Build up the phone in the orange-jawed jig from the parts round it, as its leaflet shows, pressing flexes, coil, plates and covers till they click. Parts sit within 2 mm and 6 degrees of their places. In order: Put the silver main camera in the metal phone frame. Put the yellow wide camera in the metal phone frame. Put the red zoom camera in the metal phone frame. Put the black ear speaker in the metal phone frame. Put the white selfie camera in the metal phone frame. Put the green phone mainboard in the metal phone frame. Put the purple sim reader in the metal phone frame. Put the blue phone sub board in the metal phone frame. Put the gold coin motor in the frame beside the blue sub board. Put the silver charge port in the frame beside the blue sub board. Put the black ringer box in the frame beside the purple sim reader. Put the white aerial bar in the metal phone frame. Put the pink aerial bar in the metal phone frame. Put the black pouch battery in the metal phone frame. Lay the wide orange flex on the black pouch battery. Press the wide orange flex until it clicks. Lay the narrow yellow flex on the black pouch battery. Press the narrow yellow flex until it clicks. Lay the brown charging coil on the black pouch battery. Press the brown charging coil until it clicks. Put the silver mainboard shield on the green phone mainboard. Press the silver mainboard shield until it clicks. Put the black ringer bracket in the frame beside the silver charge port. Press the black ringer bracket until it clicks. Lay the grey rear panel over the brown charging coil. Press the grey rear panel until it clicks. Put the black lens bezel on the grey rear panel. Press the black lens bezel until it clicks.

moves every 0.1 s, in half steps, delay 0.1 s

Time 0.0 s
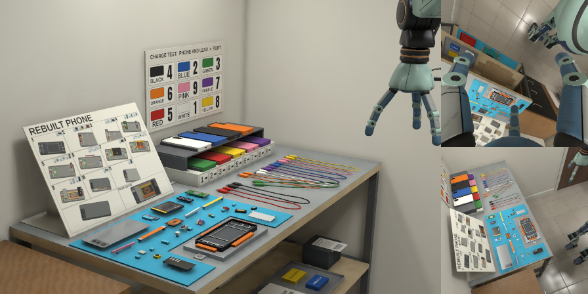C516 R604580567500600500450500414142t500418647i571541647m429541647e611494484

hold
B502498500
B507494499
B513488499
B519482498
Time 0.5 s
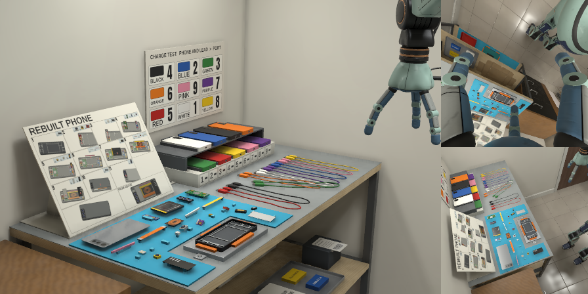C516 R603580571500600500449500414142t500418647i571541647m429541647e610494488

B525477498
B530473498
B534469497
B536467496
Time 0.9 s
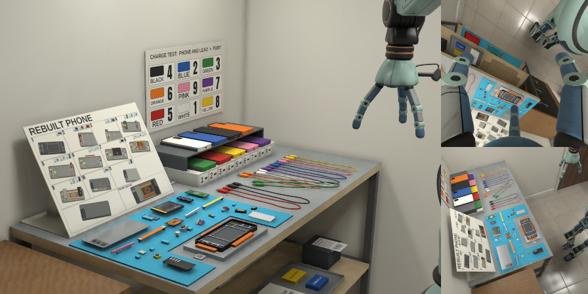C516 R598580587500600500449500414142t500418647i571541647m429541647e605494504

B538465497
B538465497
B537466497
B535468497
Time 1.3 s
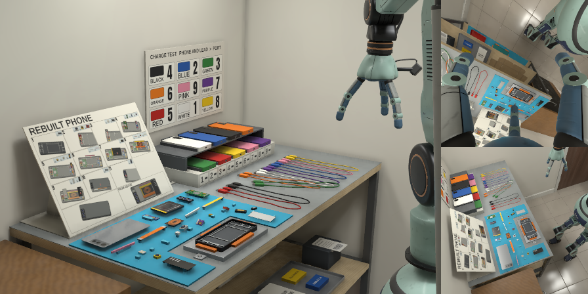C516 R593580610500600500448500415142t500418647i571541647m429541647e599494526

B532471497
B528474497
B523479498
B517485499
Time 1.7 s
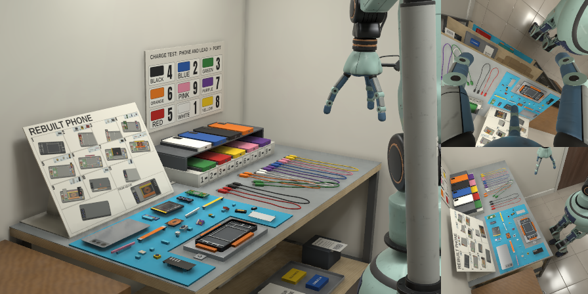C516 R589581627500600499447499415142t500418647i571541647m429541647e594494543

B511490499
hold
hold
hold
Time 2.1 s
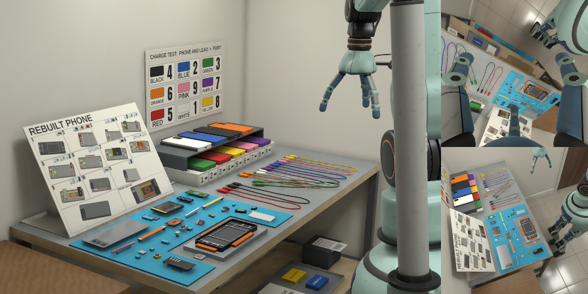C516 R588580630500600500447500415142t500418647i571541647m429541647e593494547

hold
hold
hold
hold
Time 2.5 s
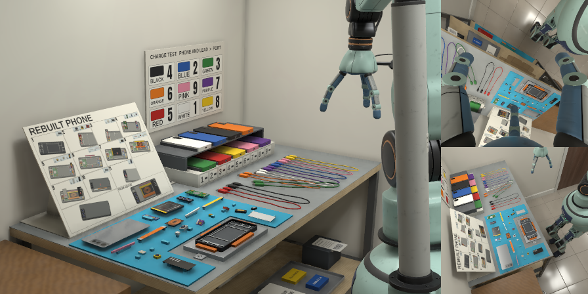C516 R588580630500600500447500415142t500418647i571541647m429541647e593494546

hold
hold
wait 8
R471502485500504500500
R440504469500508500500
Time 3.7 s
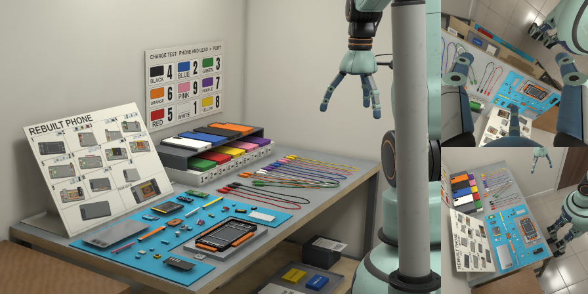C516 R586581629500600500446500416142t500418647i571541647m429541647e594494546

R419504456500512500500
R410504451500516500500
R407504452499518502500
R407504452500520503500
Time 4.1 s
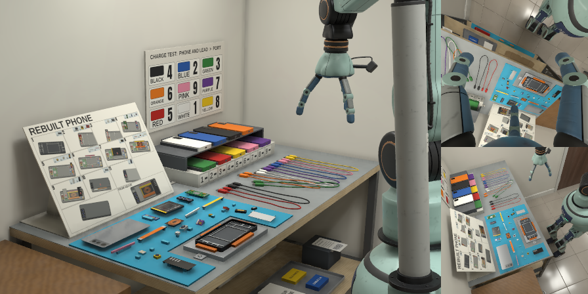C516 R567581619501600500437500422142t500418647i571541647m429541647e596493541

R407506452500522503500
R407504452499522502500
R404504452499524502500
R406506450500524503500
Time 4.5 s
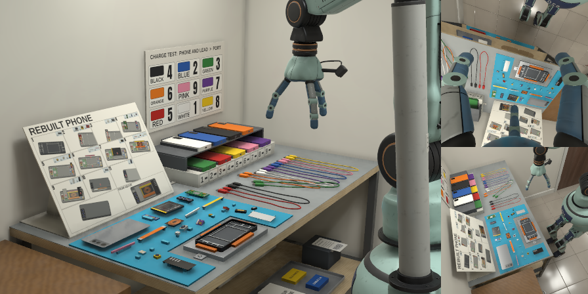C516 R546582608501600501425501434142t500418647i571541647m429541647e597493542

R407506452499522504500
R407504452497520503500
R407506452499520502500
R410506454499518502500
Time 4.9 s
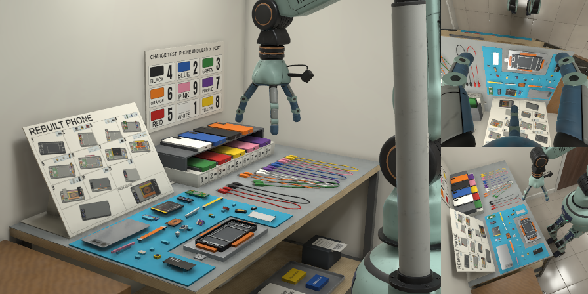C516 R526584597501600501415501447142t500418647i571541647m429541647e593494548

R425504462497514503500
R441502470497510503500
R469502484
hold
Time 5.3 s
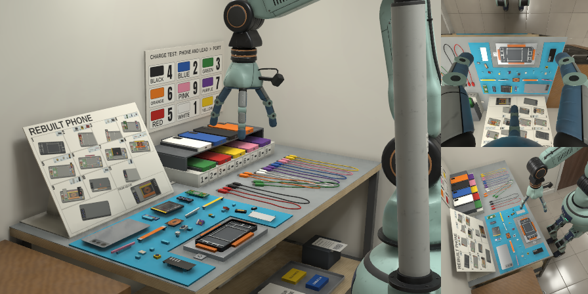C516 R514584590501600500411500454142t500418647i571541647m429541647e587495551

hold
hold
hold
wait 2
R497504500t500512500i490494500m510494500
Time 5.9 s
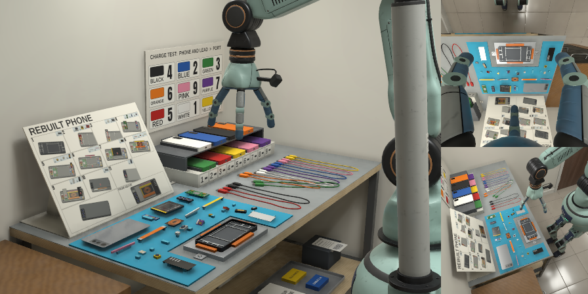C516 R514584590500600500411500454142t500418647i571541647m429541647e587495551

R493510502
R490514505503498500500t500510499i491495499m509495499
R490516505502496501500t500507499i491495499m509495499
R490518505500496500500t500506500i490495500m510495500
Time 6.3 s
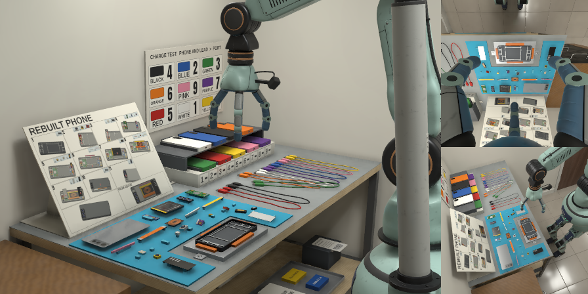C516 R512587590500600500412500453121t500431647i559534647m441534647e585495552

R489520506500496500500t500505500i490494500m510494500
R485524505502496501500t500506500i489494500m511494500
R483526507502496501500t500507500i490494500m510494500
R483528507500494500500t500508500i490494500m510494500
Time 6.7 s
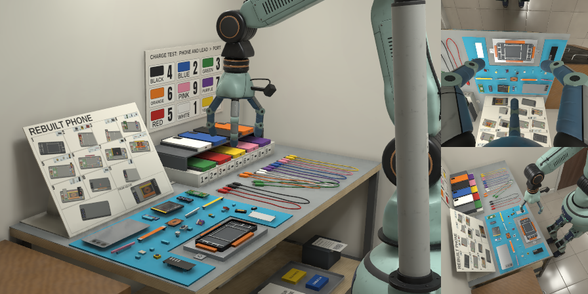C516 R509591592500600501413500450096t500439646i546527647m454527647e581496554

R482530508500494500500t500509500i490494495m510494495
R482530508502494501500t500509500i490494491m510494491
R482530508502494501500t500509500i488493487m512493487
R483530507502494501500t500511495i490494491m510494491
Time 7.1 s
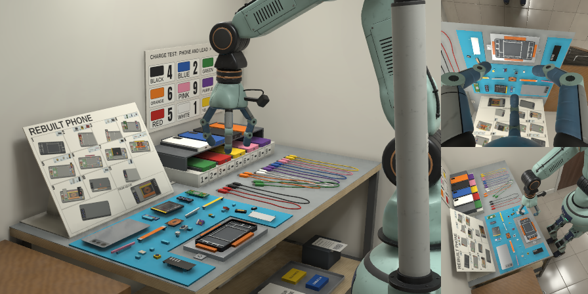C516 R506598593499600501416500446068t500450647i533519640m467519640e575498557

R482530508502494501500t500512492i490494495m510494495
R482530508502494501500t500512489i491495498m509495498
R482530508502494501500t500512490i495497499m505497499
R481530507500494500500t500509494i495497500m505497500
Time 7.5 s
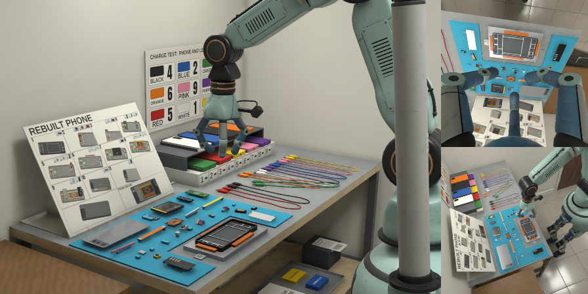C516 R502605595499600502418500442039t500466637i521512633m479512633e570501560

R481530507500494500500t500507498i496498500m504498500
R483530507502492501500t500505500
R483530507502492501500t500505500i498499500m502499500
R483530507503492500500t500507500
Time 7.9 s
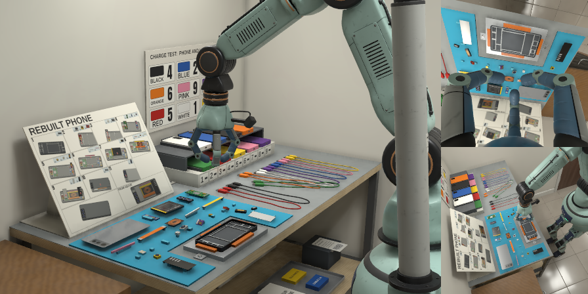C516 R497612597499600502422500437025t500476633i517510633m483510633e564504563

R482530508503492500500t500505498i496498498m504498498
R482530508502494501500t500503500i500499500m500499500
R482530508502494501500t500503498i495497497m505497497
R481530507502492501500t500501501i501501501m499501501
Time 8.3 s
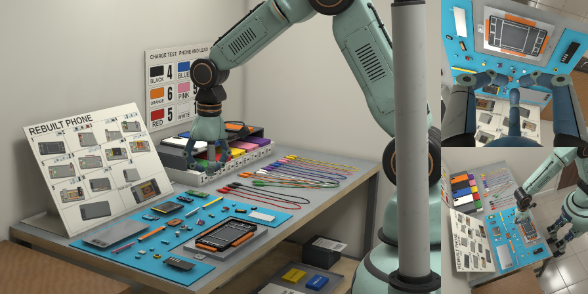C516 R494618599499600503425501434019t500481632i515508632m485508632e559507565

R482530506502492501500i502501501
R482530508502494501500
R482530508500494500500
R482530508500492500500m499500500
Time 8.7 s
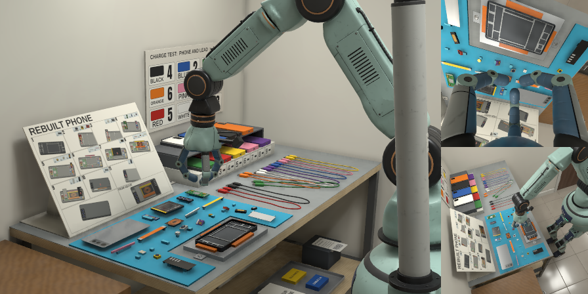C516 R490625600498600504429501430020t500482633i516509632m485509632e553511568

R482530508502492501500
R483530507502494501500
R482530506502494501500
R481530507502494501500
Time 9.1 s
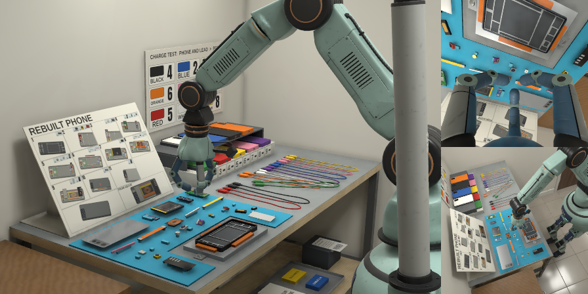C516 R486632602498600504433502426021t500482633i516509632m484509632e548516570

R482530508501494498500
R482530508503494500500
R483530507502494501500
R486526507
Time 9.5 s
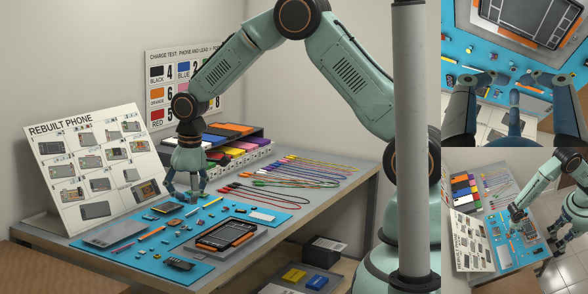C516 R482639603498600505436503423021t500482633i516509632m484509632e543521572

R488524508502496501500
R490524505500494500500
R492520503500496500500
R495518503502496501500
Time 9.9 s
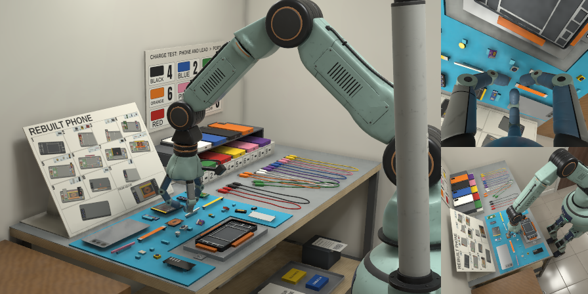C516 R479644605497600505439503421021t500482633i516509632m484509632e540525574

R497516500
R498514499500498500500
R500512500
hold
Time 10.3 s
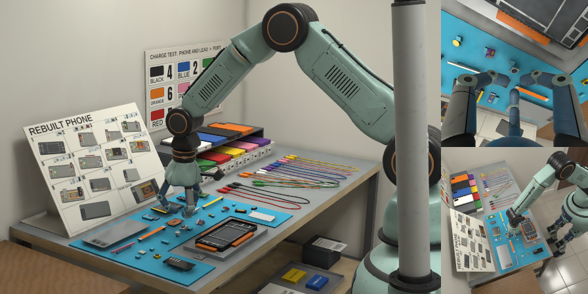C516 R478647605497600506441503420021t500482633i516509632m484509632e539526574

hold
R500500500
hold
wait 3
R497498500500510497500
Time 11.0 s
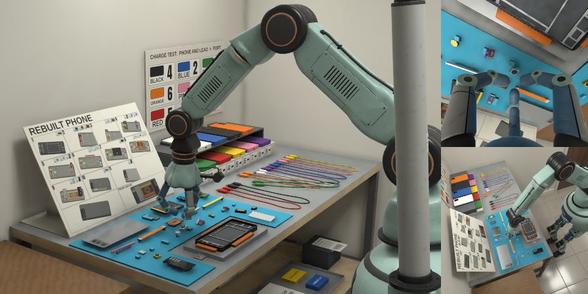C516 R478648605497600506441503420021t500482633i516509632m484509632e539527574

R494496500501522493500
R494498500502534491500
R494500500503544487500
R496500499505554485500
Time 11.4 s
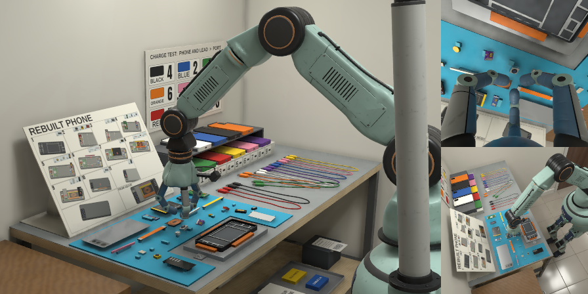C516 R478647605504600507426507433021t500482633i516509632m484509632e536530574

R493500499509560484500
R494502500510562482500
R494502500512560484500
R494500500515556486500
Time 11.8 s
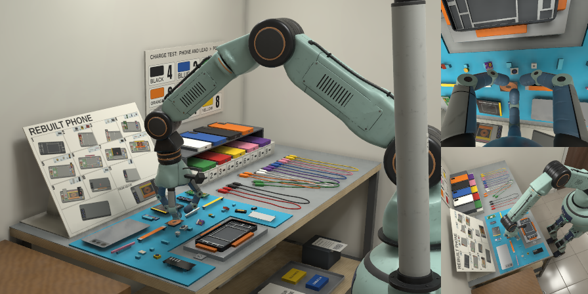C516 R477647605520598508406521473021t500482633i516509632m484509632e530537574

R496500499515550486500
R497502500513542488500
R497502500509530492500
R498500499505516497500
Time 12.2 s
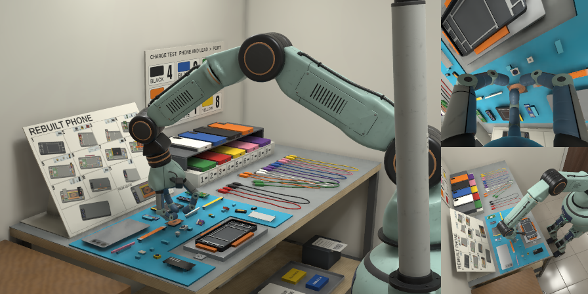C516 R476647605532594508405531509021t500482633i516509632m484509632e526543574

R500500500
hold
hold
hold
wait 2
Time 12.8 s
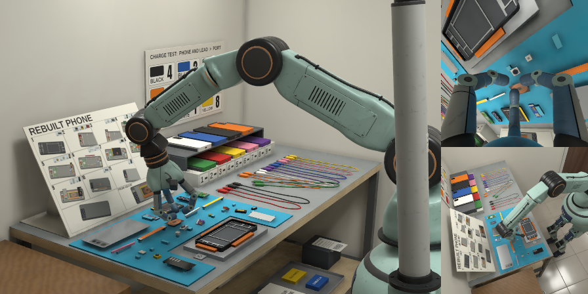C516 R476647605533594509406532514021t500482633i516509632m484509632e526544574

R504512501
R509526502501500498500
R509530502
R507524501
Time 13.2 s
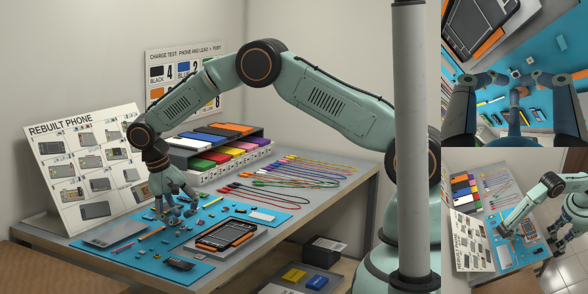C516 R478652605533594509406532514021t500482633i516509632m484509632e525545574

R509520502
R509518502
R504516501
R503510500
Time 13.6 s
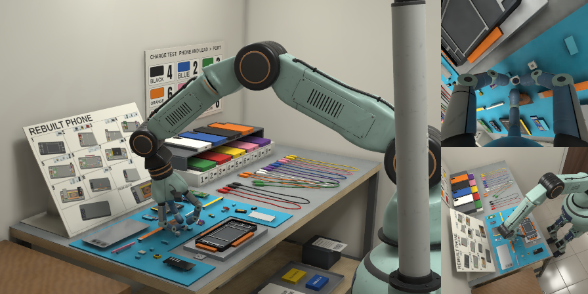C516 R479656606533594509406532514021t500482633i516509632m484509632e525547575

R502504501
hold
R500500500t500505500i496498500m504498500
hold
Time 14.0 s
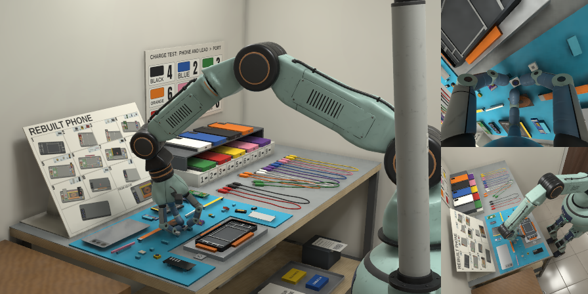C516 R479656606533594509406532514019t500483633i515509633m485509633e525547575

Rt500505500i496498500m504498500
Rt500505500i496498500m504498500
Rt500505500i496498500m504498500
Rt500501498i498499498m502499498
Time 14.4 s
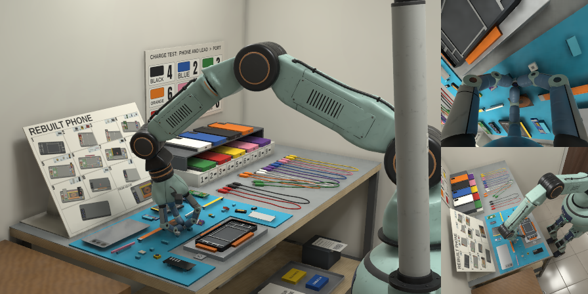C516 R479656606533594509406532514011t500488634i512507634m488507634e525547575

Rt500501497i497498497m503498497
hold
Ri497499498
hold
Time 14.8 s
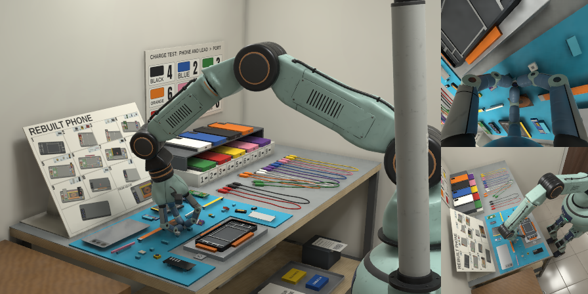C516 R479656606533594509406532514011t500487632i512506633m488507633e525547575

hold
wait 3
R500490500500500503500
R500480497500500506500
R498484493498500511500
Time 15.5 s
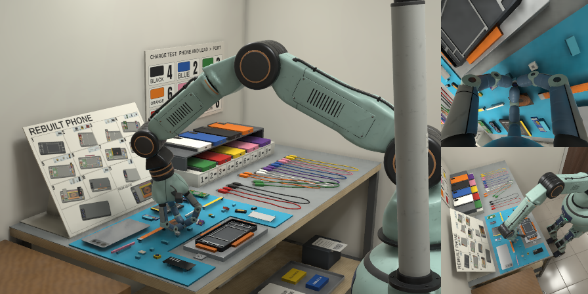C516 R479654606531595509406530514011t500487632i512506633m488507633e526544575

R494494489494500516500
R494502492493500520500
R497508495493500526500t500501500
R501510496493498526500t500503501i498498501m502499501
